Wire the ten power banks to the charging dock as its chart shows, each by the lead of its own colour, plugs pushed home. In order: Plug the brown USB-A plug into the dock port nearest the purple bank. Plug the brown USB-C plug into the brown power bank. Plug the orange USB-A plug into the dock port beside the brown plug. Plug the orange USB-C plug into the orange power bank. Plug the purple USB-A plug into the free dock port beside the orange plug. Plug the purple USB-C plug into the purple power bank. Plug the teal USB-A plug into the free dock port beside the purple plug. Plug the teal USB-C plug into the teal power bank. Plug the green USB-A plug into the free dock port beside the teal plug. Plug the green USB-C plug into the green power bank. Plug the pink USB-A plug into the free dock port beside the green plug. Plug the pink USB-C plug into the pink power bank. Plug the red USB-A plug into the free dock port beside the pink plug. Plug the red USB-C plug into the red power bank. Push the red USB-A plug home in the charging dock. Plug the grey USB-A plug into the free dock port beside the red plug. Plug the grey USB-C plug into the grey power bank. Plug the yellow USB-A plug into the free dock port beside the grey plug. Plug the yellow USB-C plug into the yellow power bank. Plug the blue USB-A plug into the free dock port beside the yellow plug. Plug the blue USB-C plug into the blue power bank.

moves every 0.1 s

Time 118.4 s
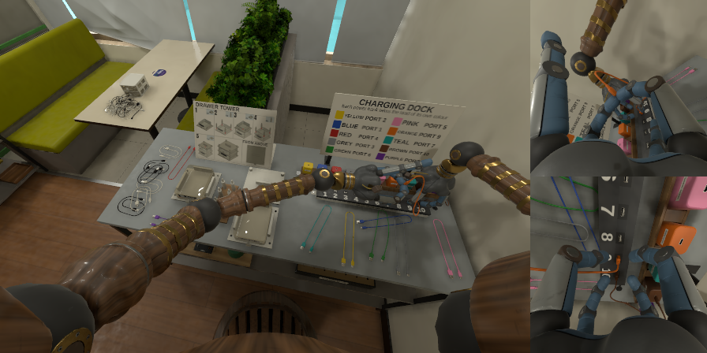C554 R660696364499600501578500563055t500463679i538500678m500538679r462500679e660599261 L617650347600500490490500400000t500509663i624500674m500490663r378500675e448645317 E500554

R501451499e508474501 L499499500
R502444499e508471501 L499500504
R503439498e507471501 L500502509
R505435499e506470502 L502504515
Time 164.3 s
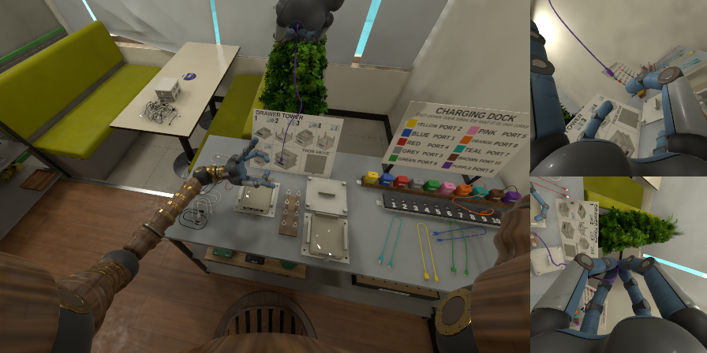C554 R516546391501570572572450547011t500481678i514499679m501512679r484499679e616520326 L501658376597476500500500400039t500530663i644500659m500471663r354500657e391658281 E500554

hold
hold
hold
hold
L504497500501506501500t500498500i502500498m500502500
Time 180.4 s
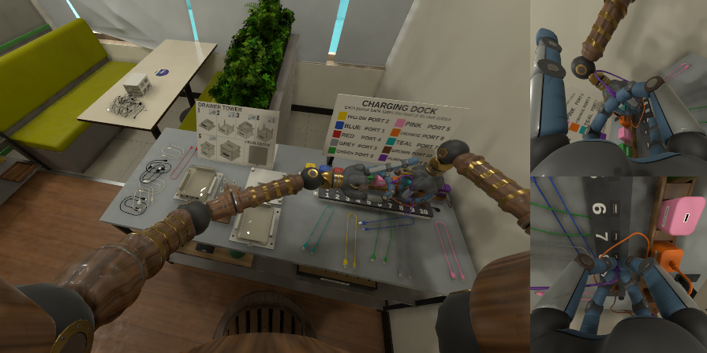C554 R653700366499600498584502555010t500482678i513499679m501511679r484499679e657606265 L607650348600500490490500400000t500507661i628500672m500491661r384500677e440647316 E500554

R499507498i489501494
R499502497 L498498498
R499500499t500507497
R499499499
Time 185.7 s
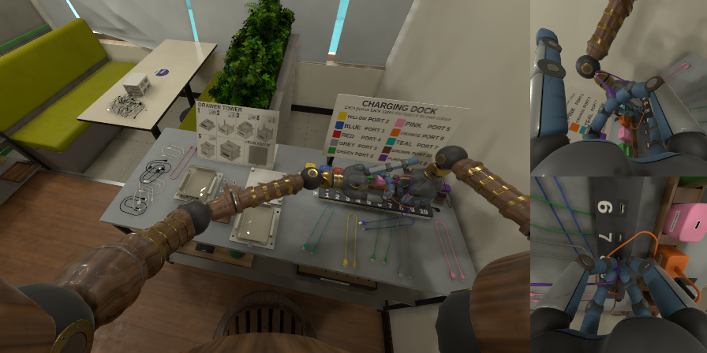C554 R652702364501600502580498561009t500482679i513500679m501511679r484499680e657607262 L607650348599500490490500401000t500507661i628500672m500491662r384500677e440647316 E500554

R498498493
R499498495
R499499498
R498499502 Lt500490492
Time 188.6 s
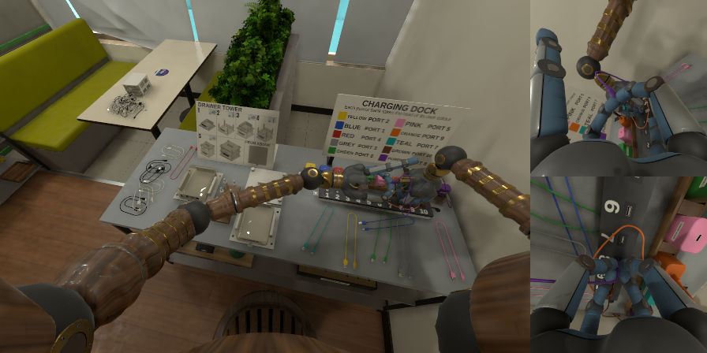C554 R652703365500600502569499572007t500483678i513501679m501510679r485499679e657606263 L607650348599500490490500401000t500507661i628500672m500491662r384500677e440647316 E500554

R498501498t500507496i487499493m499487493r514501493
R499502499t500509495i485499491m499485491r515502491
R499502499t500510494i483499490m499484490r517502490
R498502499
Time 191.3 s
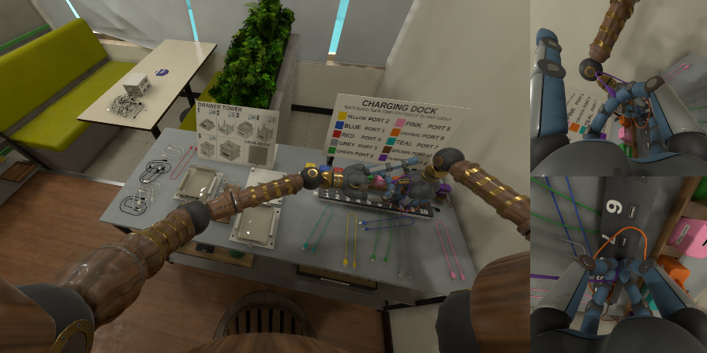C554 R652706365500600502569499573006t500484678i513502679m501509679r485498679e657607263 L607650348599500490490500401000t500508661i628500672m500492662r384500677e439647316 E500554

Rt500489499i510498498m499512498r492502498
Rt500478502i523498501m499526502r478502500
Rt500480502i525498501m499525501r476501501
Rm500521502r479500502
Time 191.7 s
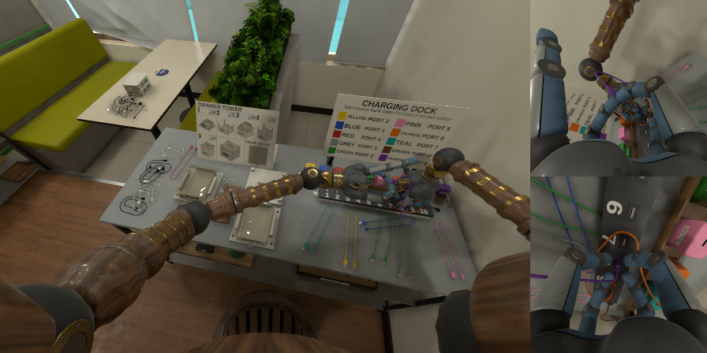C554 R652705365500600502569499573044t500466679i530500678m500529679r470500678e657606263 L607650348599500490490500401000t500508661i628500672m500492662r384500677e440647316 E500554

Ri508500501m500510500r486500501
Rm500504500
Rr495500500
R499497499i499500500r498500500
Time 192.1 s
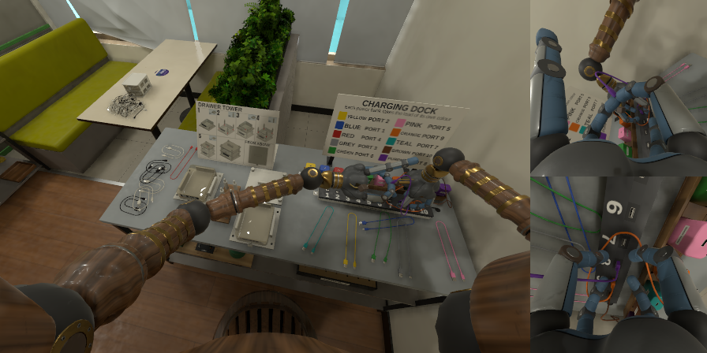C554 R652705365500600502569499572056t500462679i538500679m500538679r457500679e657606263 L607650348599500490490500401000t500508661i628500672m500492662r384500677e440647316 E500554

R499495499r499500500
R499491499r501500500
R499485499r502500500
R499474499r503500500e505486500
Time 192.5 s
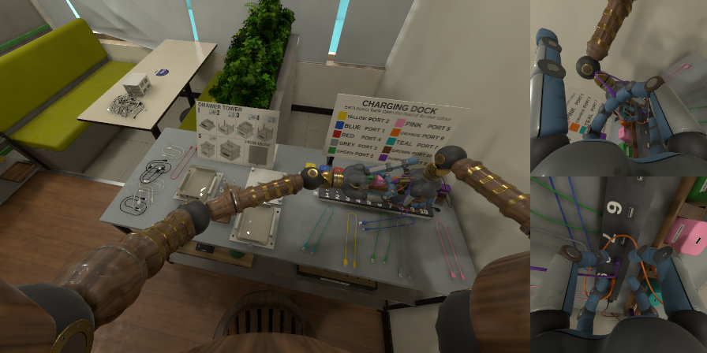C554 R652702365500600502569499573056t500462679i538500679m500538679r458500679e658605262 L607650348599500490490500401000t500508661i628500672m500492662r384500677e440647316 E500554

R500465498r503500500e507481500
R501456498r503500500e507480499
R501449499500500500500r503500500e508476499 L499499500
R502443499e508473501 L500501505
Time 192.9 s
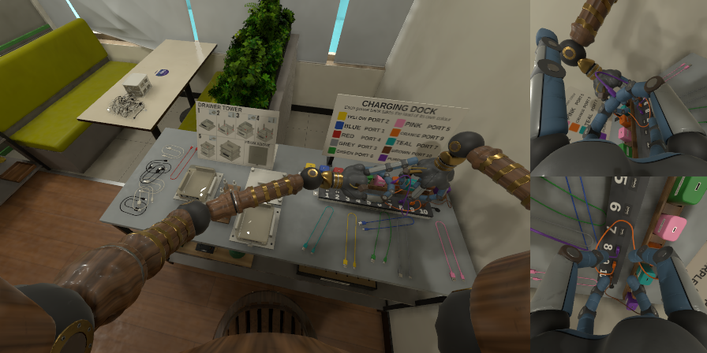C554 R652684365501600502569498572056t500462679i538500679m500538679r461500679e661596260 L607650349599500490490500401000t500508661i628500672m500492662r384500677e440647316 E500554

R504438499e508470501 L501503510
R505436499e507468502 L502504517
R505436499e506467502 L503505521
R504436499e505466502 L504506522
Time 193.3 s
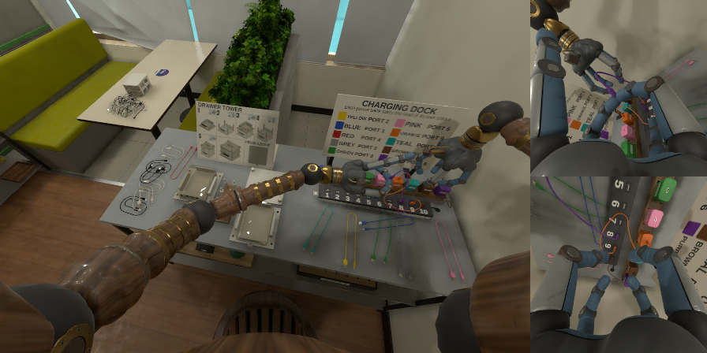C554 R655657365501600502569498572056t500462679i538500679m500538679r462500679e665581259 L608652356599500490490500401000t500508661i628500672m500492662r384500677e445647316 E500554

R502437500e503470505 L504506522
R493445504500498503500e501475510 L503506522
R480456509500496507500 L503505521
R463468512500495510500 L502504516
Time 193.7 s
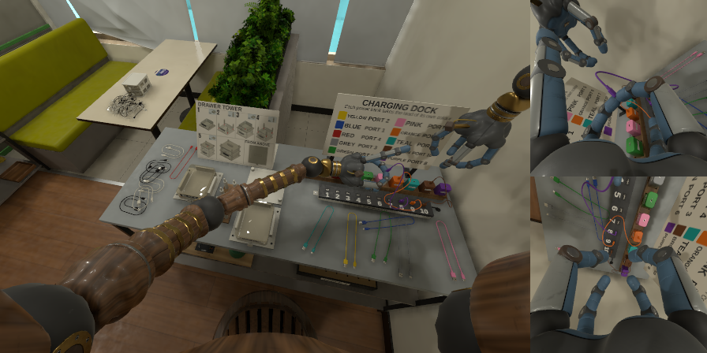C554 R653635366498600503567499574056t500462679i538500679m500538679r462500679e666570261 L610655365599500489489500401000t500508661i628500672m500492662r384500677e452644318 E500554

R450476511500495512500e496501519 L501502510
R443478504500496512500
R443477497501497511500
R449488494501498509500e498509506 L498498498
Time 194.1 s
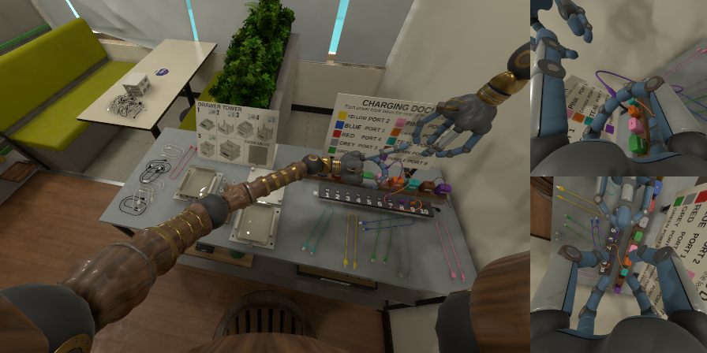C554 R629623369480598503561510578056t500462679i538500679m500538679r462500679e665571265 L611656368599499490490500401000t500508661i628500672m500492662r385500677e454643318 E500554

R459502494500499506500
R471521497500500504500 L499499499500500501500
R481534500
R489530500
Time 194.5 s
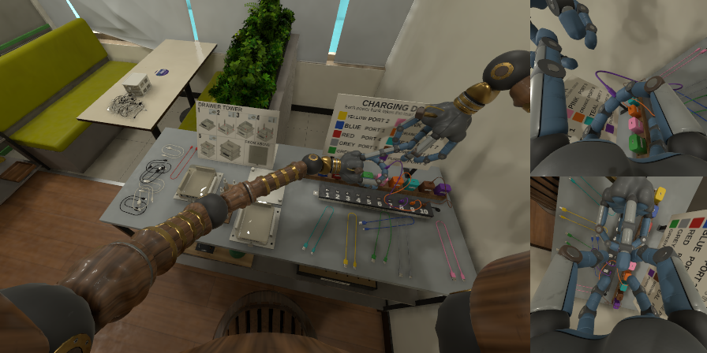C554 R616628368475597503560513579056t500462679i538500679m500538679r462500679e664578267 L611656369599500490490500401000t500508661i628500672m500492662r385500677e454642319 E500554

R493519499
R496509498
hold
hold
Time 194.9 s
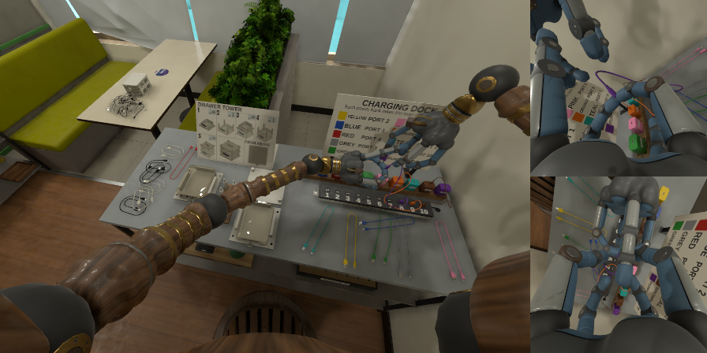C554 R614636368474597503560514579056t500462679i538500679m500538679r462500679e663582267 L611656369599500490490500401000t500508661i628500672m500492662r385500677e453642319 E500554

hold
hold
R498503499t500503500i496500500m500498500r502500500e499500503
R496508499500500501500t500505500i494500500m500496500r504500500e499503501
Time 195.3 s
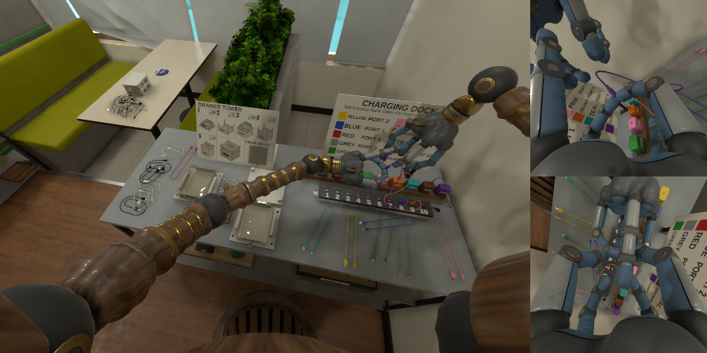C554 R614637368474597503560514579055t500463679i537500679m500537679r463500679e663582267 L611656369599500490490500401000t500508661i628500672m500492662r385500677e454642319 E500554

R494513499t500505500m500496500r504500500
R494517499501500501500t500505500i494500500m500495500r505500500
R493519500501500501500t500505500i494500500m500495500r505500500
R493518500t500505500i494500500m500495500r505500500
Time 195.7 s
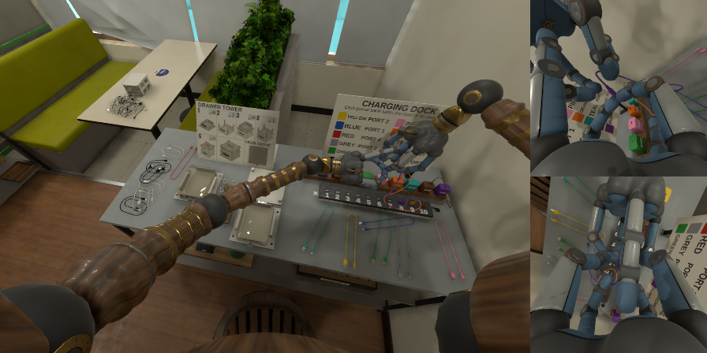C554 R611646369472596503560514579042t500470679i529500679m500531679r469500679e662587267 L611656369599500490490500401000t500508661i628500672m500492662r385500677e454643319 E500554

R494514499500500501500t500505500i494500499m500495500r505500500
R495510498t500505500i494500499m500495500r505500500
R497505499t500505500i494500500m500495500r505500500
Rt500505500i495500500m500495500r505500500
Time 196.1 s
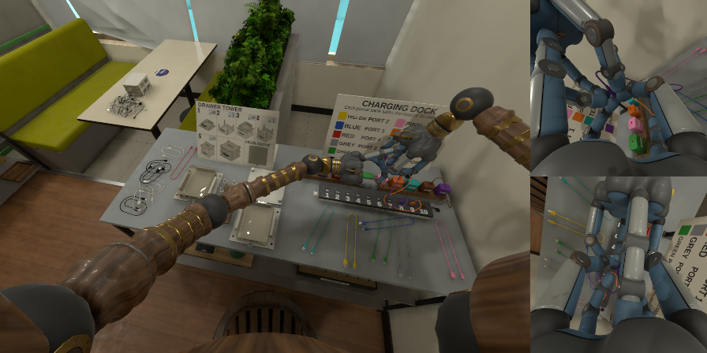C554 R610650369471596503560515579030t500476679i522500679m500526679r474500679e662590267 L611657369599500490490500401000t500508661i627500672m500492662r385500677e454643319 E500554

Rt500506500i495500500m500495500r505500500
Rt500506500i494500500m500495500r505500500
Rt500506500i495500500m500495500r505500500
Rt500506500i494500500m500495500r505500500
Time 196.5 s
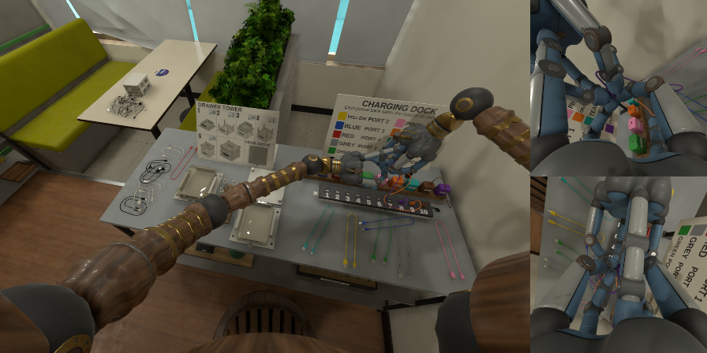C554 R610650369471596503560515579017t500484679i516500679m500520679r480500679e662590267 L611657369599500490490500401000t500508661i627500672m500492662r385500677e454643319 E500554

Rt500506500i494500500m500494500r506500500
Rt500506500i494500500m500494500r506500500
Rt500506499i494500499m500494499r506500499
Rt500502499i498500499m500493499r501500499
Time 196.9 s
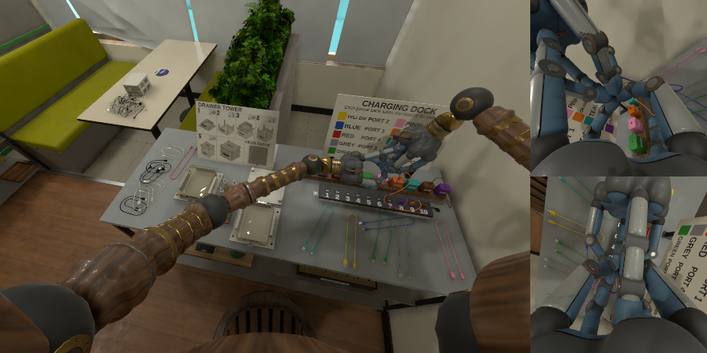C554 R610650369471596503560515579007t500489680i513500680m500515680r484500680e662590267 L611657369599500490490500401000t500508661i627500672m500492662r385500677e454643319 E500554

Rt500503498i496500498m500498499r503500498
Rt500506497i491500495m500494496r508500496
Rt500507497m500494496r509500496
Ri491499495
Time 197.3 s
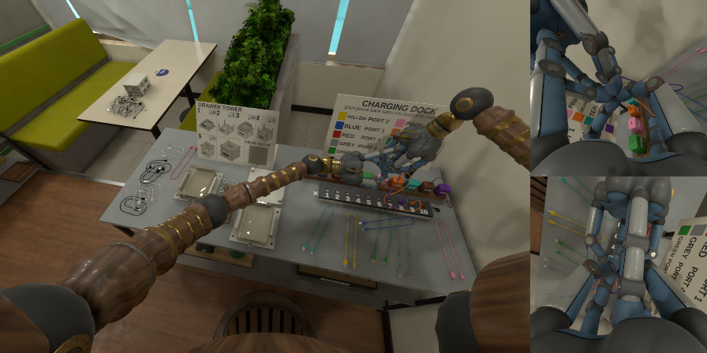C554 R610650369471596503560515579005t500490680i512501680m500514679r484500679e662590267 L611657369599500490490500401000t500508661i627500672m500492662r385500677e454643319 E500554

Rt500507496i489499494m500492495r510500495 Lt500492494m500513490
Rt500510494i485499491m500487492r515500492 Lt500497498i501500500m500505497
Rt500511493i482499489m500485491r517500490 Lt500501500m500499500
Ri482499490 Lt500502500
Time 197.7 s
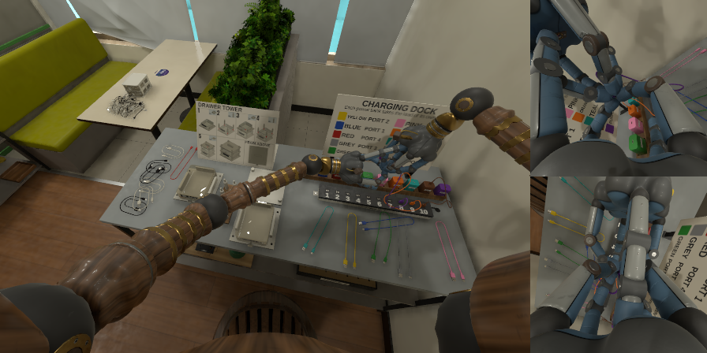C554 R610650369471596503560515579003t500491679i511501679m499513678r485499679e662590267 L611656369599500490490500401000t500509662i627500672m499490663r385500677e454643319 E500554

Ri483498490m501485492 L499499498500500500500t500502500i502500499m500499499
Ri483499490 Lt500502500i503500498m500499499
Lt500506500i504500498m500495499r494500497
Lt500514501i505500496m500488500r484500491
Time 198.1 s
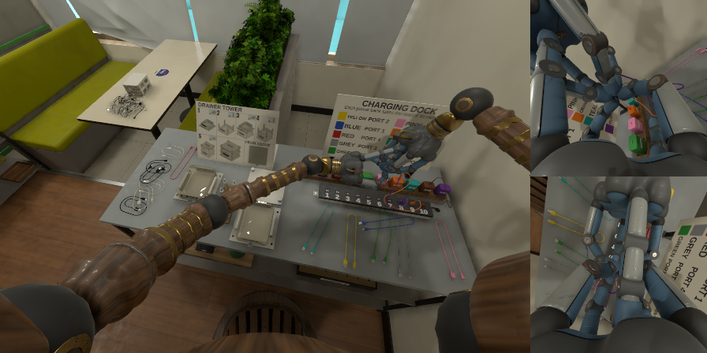C554 R610650369471596503560515579002t500491678i511501679m499513678r485498679e662590267 L611657369599500490490500401007t500513661i627500672m499487662r382500676e454643318 E500554

Lt500518501i514500490m501481500r483500491
Lt500515501i514500490m501485501r484500490
Lt500507501i521500482r487500491
R499500498 Lt500502500i521501482m500497501r488500491
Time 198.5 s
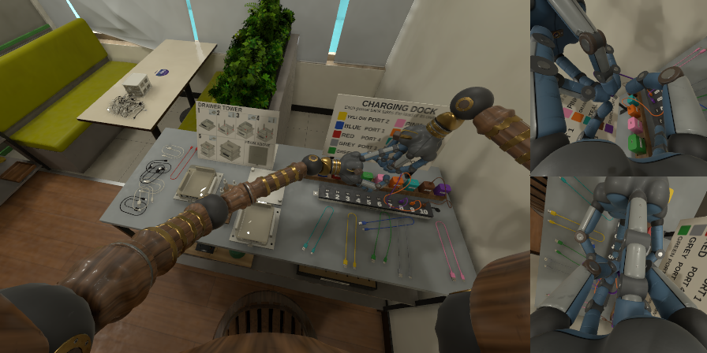C554 R610649369471596504560515579002t500491678i511501679m499513678r485498679e662590267 L611657368599500490490500401040t500530663i633500668m500470663r362500664e454643318 E500554

L498498499i521501481r491500493
L495501500i520501482r494500495
L490504500i518500483
R500502499500500501500 L484507501i517500483
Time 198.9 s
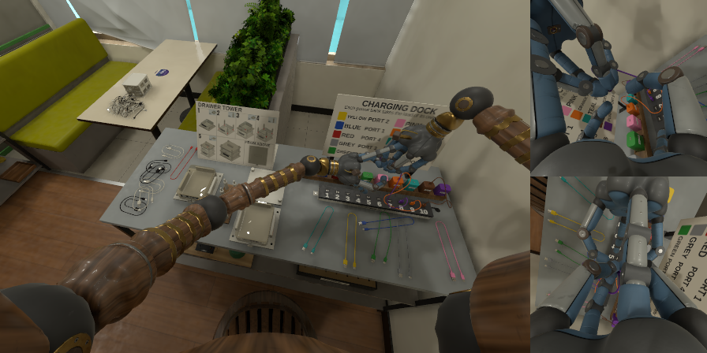C554 R610649369472596503560515579002t500491678i511501679m499513678r485498679e662590267 L610659369599501490490500401040t500530662i642501661m500470663r355500658e453643318 E500554

L479510501i516500483
R502499498 L470510501i513500486e483507496
R506499498 L467506501i500499500
R515501499502497499500 L481501500i494500506
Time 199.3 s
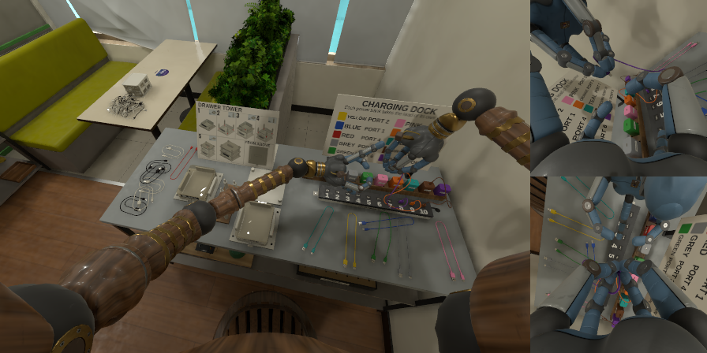C554 R613650369471596504559515579002t500491678i511501679m499513678r485498679e662590266 L597663370600500491491500400040t500530662i655500649m500470663r354500658e445647315 E500554

R526504501503492497500e502496497 L504500495i490500510
R541510504504486495500e502493500 L533499490
R551515506506481493500e501496501 L554498487
R556517507506481492500e500498502 L562497486
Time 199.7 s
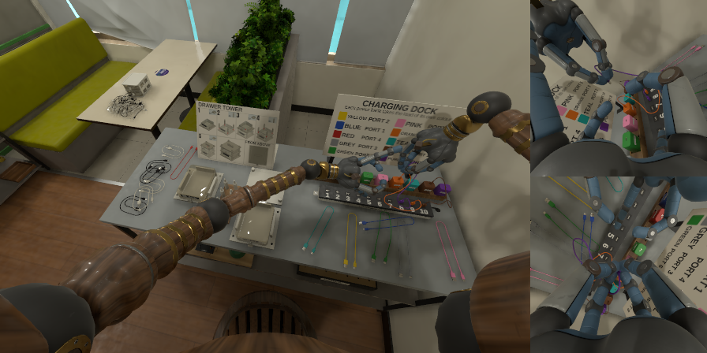C554 R632655371477597504540505591002t500491678i511501679m499513678r485498679e663588264 L614662366599500489489500401040t500530662i646500657m500470663r354500658e455645316 E500554

R556516507505484492500e500496504 L560496486
R554513507504488492500 L556496486
R552511506502492493500 L554496487e562471495
R554512505501495493500 L548495489
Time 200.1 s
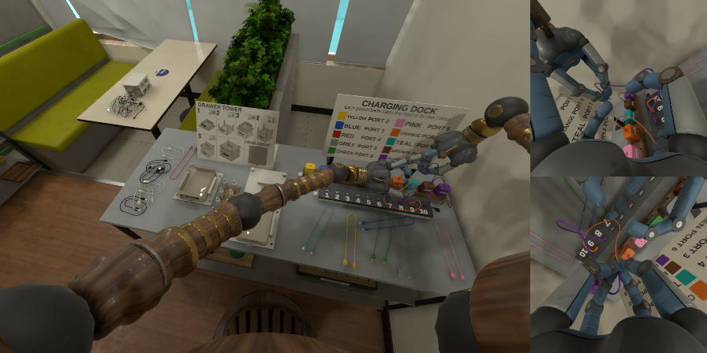C554 R656662374485599505524499597002t500491678i511501679m499513678r485498679e662587265 L638661361599500489489500401040t500530662i646500657m500470663r354500658e480635315 E500554

R558513506501498493500e497498515 L539496492
R560513506500500493500e496496520 L525498493e542481485
R561511506498502493500e493496526 L509498495
R559511505497503493500e491496533 L499499497
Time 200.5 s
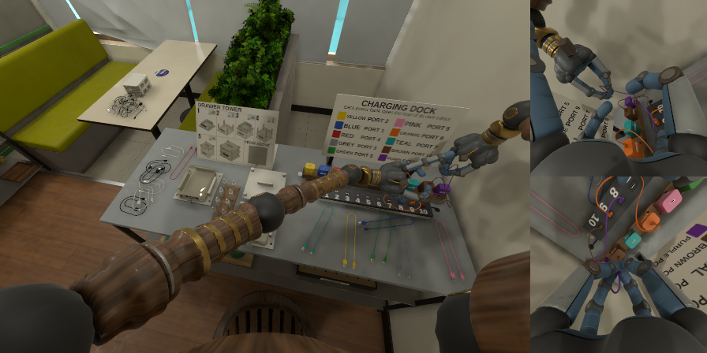C554 R683669377493600503525499597002t500491678i511501679m499513678r485498679e660586273 L647661360599500489489500401040t500530662i646500657m500470663r354500658e494628311 E500554

R556511505497504493500
R546515504498504494500
R531521502499503496500
R516525501500502497500
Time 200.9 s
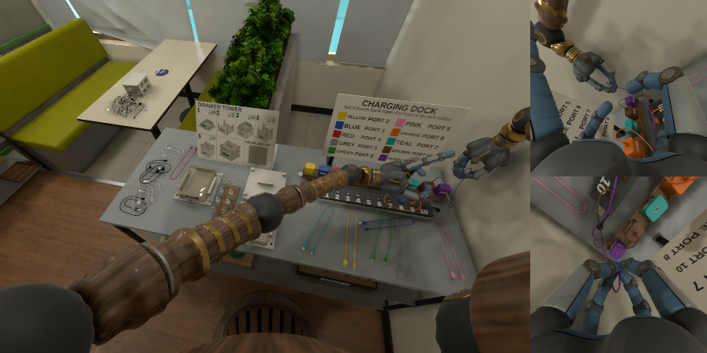C554 R701675378498600500528501596002t500491678i511501679m499513678r485498679e656587285 L648661360599500490490500401040t500530662i646500657m500470663r354500658e494628311 E500554

R504527500
R498524499
R497516499 L497498498
R498508499
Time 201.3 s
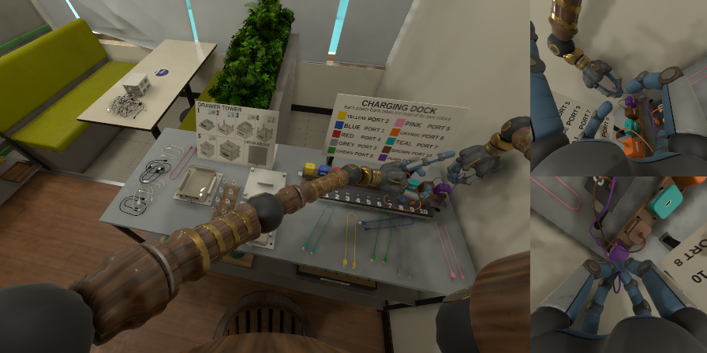C554 R702686379499600500529500596002t500491678i511501679m499513678r485498679e653592288 L648661360599500490490500401040t500530662i646500657m500470663r354500658e494629311 E500554

hold
hold
hold
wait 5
R498497498 L497497497
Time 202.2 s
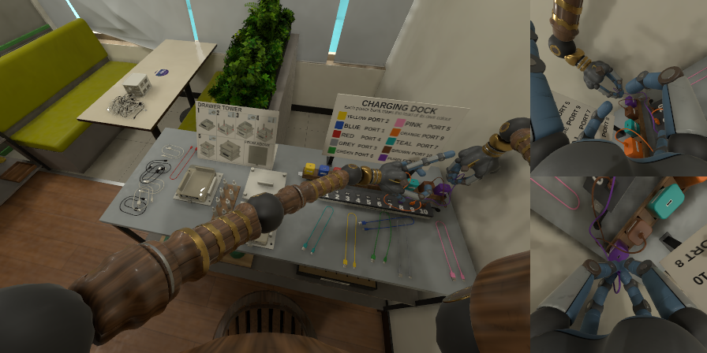C554 R702687379500600500529500596002t500491678i511501679m499513678r485498679e653593288 L648661360599500490490500401040t500530662i646500657m500470663r354500658e494628311 E500554

L496497497
hold
hold
R497499498501502499500e498500504
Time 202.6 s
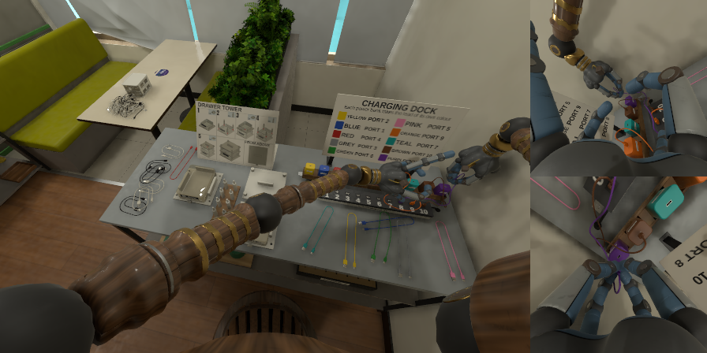C554 R702686379500600500529500596002t500491678i511501679m499513678r485498679e653593288 L647661359599500490490500401040t500530662i646500657m500470663r354500658e493629311 E500554

R495504497505511496500e506502486
R493509495509520493500e508516468
R492512493511518492500e506526463
R493512495511508490500e503524466
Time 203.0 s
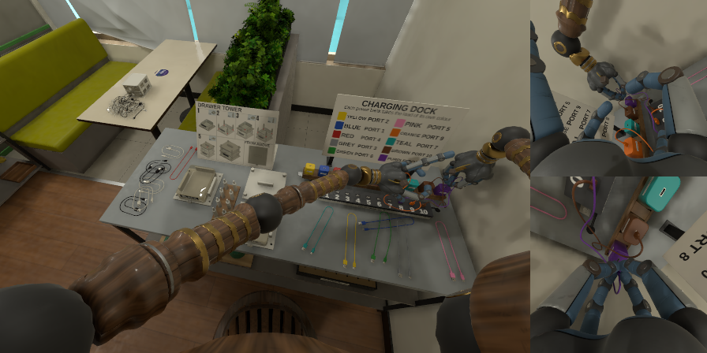C554 R701690378510599510549487586002t500491678i511501679m499513678r485498679e656598274 L647661359599500490490500401040t500530662i646500657m500470663r354500658e493629311 E500554

R495511497508501491500
R496507499504499496500
R497504499
R497502498
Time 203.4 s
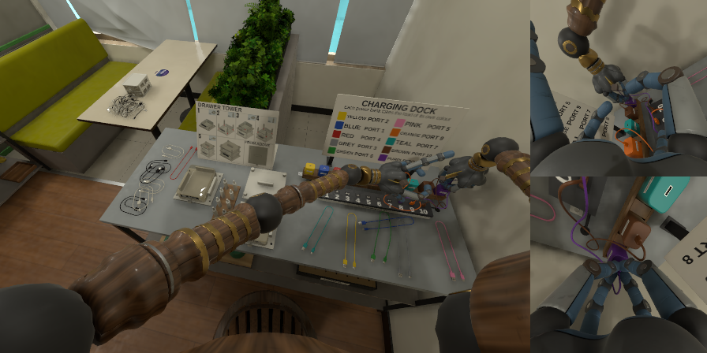C554 R700694378518597517548477585002t500491678i511501679m499513678r485498679e657602268 L647661360599500490490500401040t500530662i646500657m500470663r354500658e493629311 E500554

R497500497500500501500
R497500497499500502500
R498500499497500504500
R500500501495501506500
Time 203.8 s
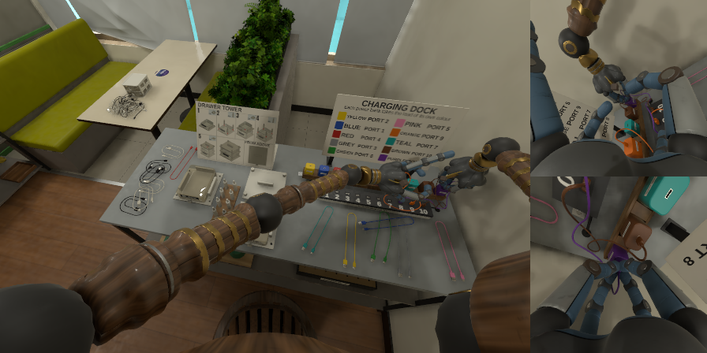C554 R700694377515598515549480585002t500491678i511502679m499513678r485498679e657602269 L647661360599500490490500401040t500530662i646500657m500470663r354500658e493629311 E500554

R502501502493501508500
R503502502493500509500
R502503501495500507500
R501504500497500505500
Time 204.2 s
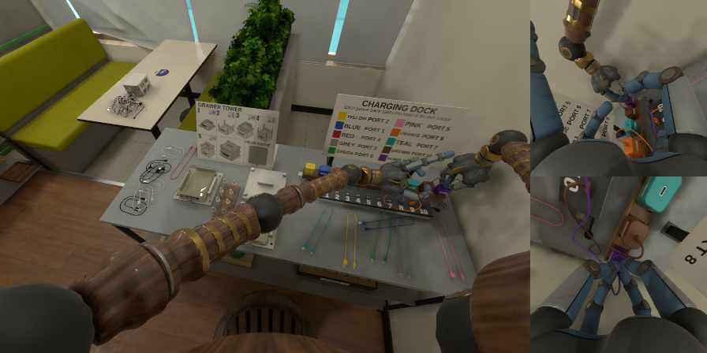C554 R701694378503600506551493586002t500492678i510502679m499513678r485498679e654600281 L647661360599500490490500401040t500530662i646500657m500470663r354500658e494629311 E500554

R500504499498500503500
hold
hold
hold
hold
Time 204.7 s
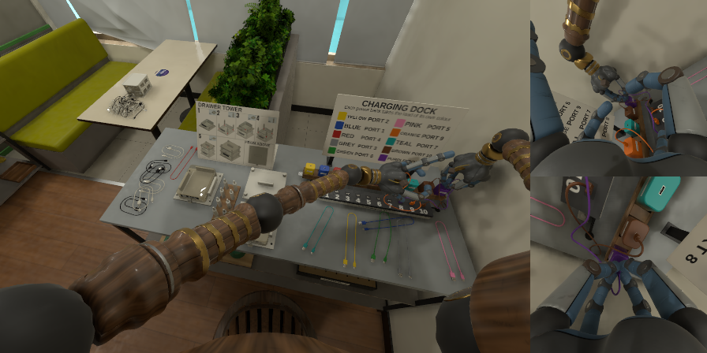C554 R701694379501600505551495586002t500492678i510502679m499513678r485498679e653600285 L648661360599500490490500401040t500530662i646500657m500470663r354500658e494629311 E500554

R498502498
R498499498
R498493498
R498487499
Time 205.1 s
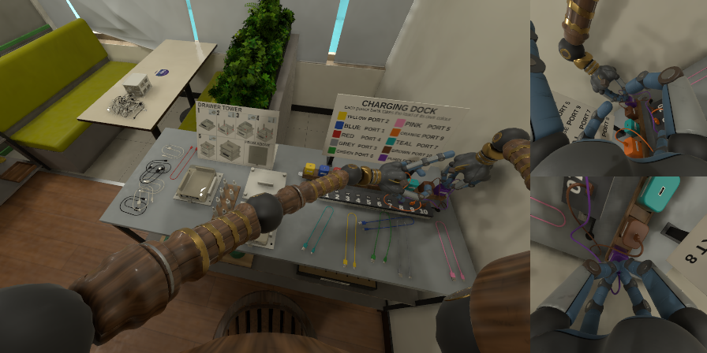C554 R701694378501600505551496586002t500492678i510502679m499513678r485498679e653599284 L647661360599500490490500401040t500530662i646500657m500470663r354500658e494629311 E500554

R498484499
R498485498
R498490498
hold
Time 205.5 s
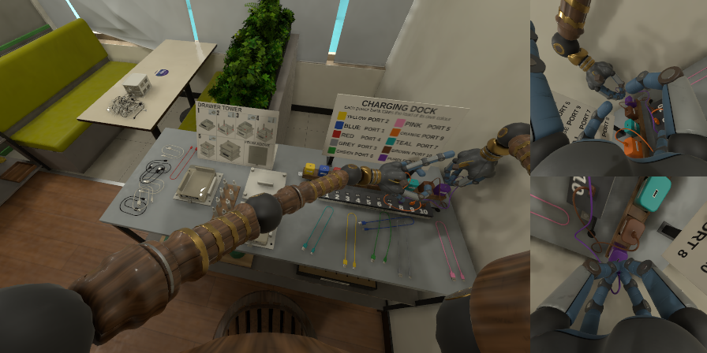C554 R701688378501600505551496586002t500492678i510502679m499513678r485498679e654597282 L647661360599500490490500401040t500530662i646500657m500470663r354500658e493629311 E500554

hold
hold
hold
hold
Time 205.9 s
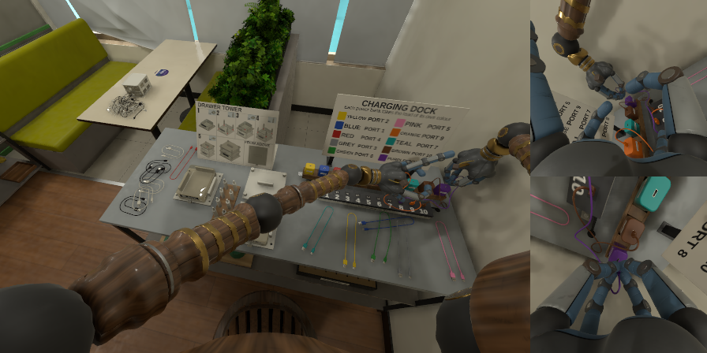C554 R701689378501600505551496586002t500492678i510502679m499513678r485498679e654597282 L647661359599500490490500401040t500530662i646500657m500470663r354500658e493629311 E500554

R497502498502499494500e502501494
R496506497504499488500
R495510496507499487500
R494511496508498489500
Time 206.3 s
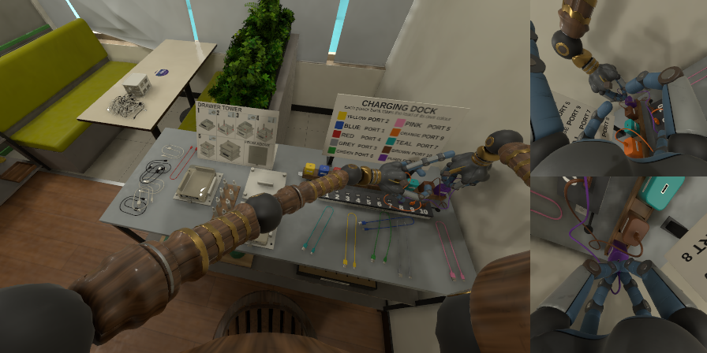C554 R700692378516598512548482586002t500492678i510502679m499513678r485498679e657599273 L647661359599500490490500401040t500530662i646500657m500470663r354500658e493629311 E500554

R495509497506499493500
R497505499
R498503499
R496501499
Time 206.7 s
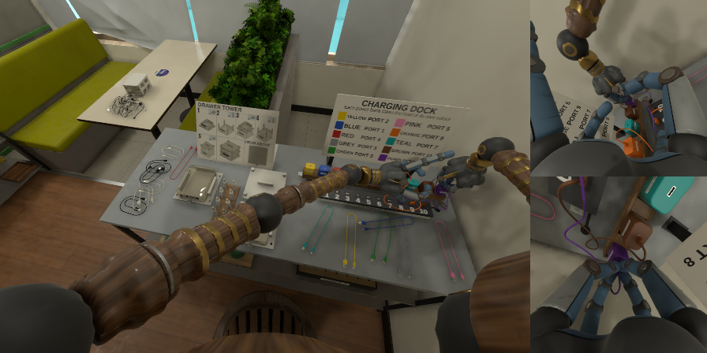C554 R700694378520597515547477585002t500492678i510502679m498513678r485498679e657602268 L647661360599500490490500401040t500530662i646500657m500470663r354500658e493629311 E500554

R496501498499500502500 L498498498
R497501498498500503500
R499501500496500505500
R501501501494500508500
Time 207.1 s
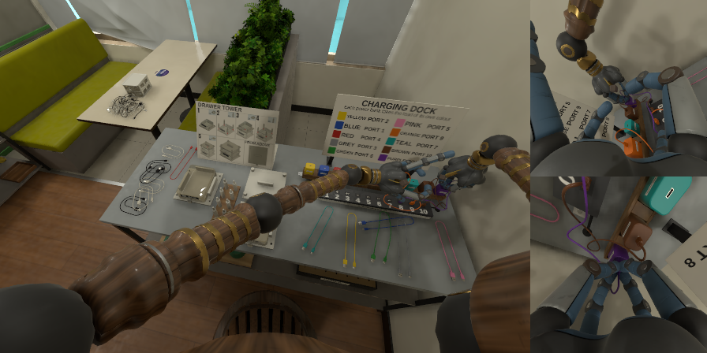C554 R700694378515598511548483586002t500492678i510502679m498513678r485498679e656601271 L647660360599500490490500401040t500530662i646500657m500470663r354500658e493629311 E500554

R502502502493500509500
R502503502494500508500
R501504501496500507500
R501505500497500505500
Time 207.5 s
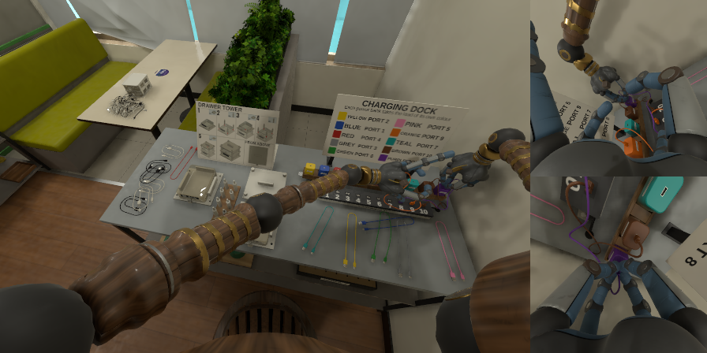C554 R701694379503600504550495587001t500492678i510502679m498513678r485497679e653600283 L648660360599500490490500401040t500530662i646500657m500470663r354500658e494629311 E500554

hold
hold
hold
R498503498500497500500
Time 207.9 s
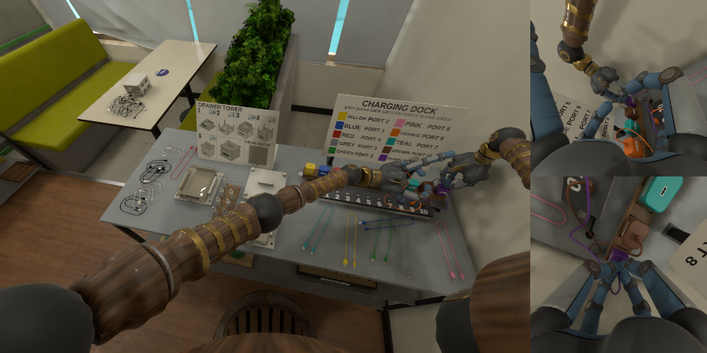C554 R701694379503600503549496587001t500492678i510502679m498513678r485497679e652599286 L648660360599500490490500401040t500530662i646500657m500470663r354500658e494629311 E500554

R498500497500494500500
R499500497500492500500
R499501498500491500500
R498501498500491500500e497498508
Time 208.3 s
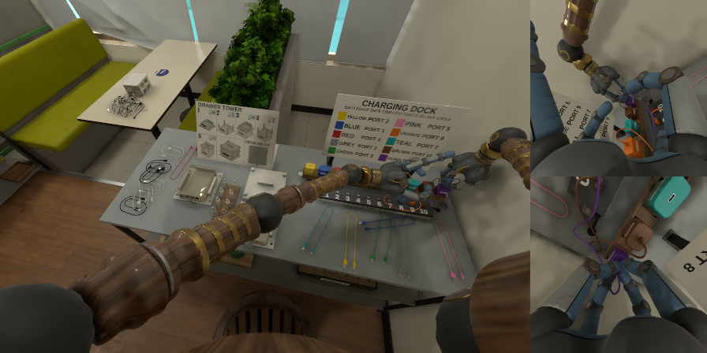C554 R701694378502600504538496592001t500492678i510502679m498513678r485497679e653599284 L647661360599500490490500401040t500530662i646500657m500470663r354500658e494629311 E500554

R498501498500492500500
R498502498500495500500
R498503498
hold
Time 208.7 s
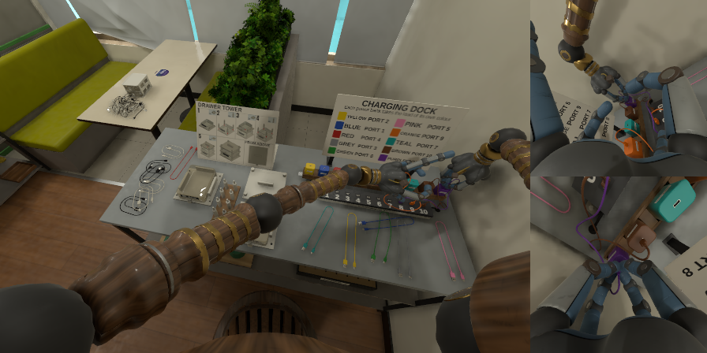C554 R701695378503600504533495594001t500492678i510502679m498513678r485497679e653599284 L647661360599500490490500401040t500530662i646500657m500470663r354500658e494629311 E500554

hold
R498501499500514500500
R498499499500526500500
R498499499500523500500
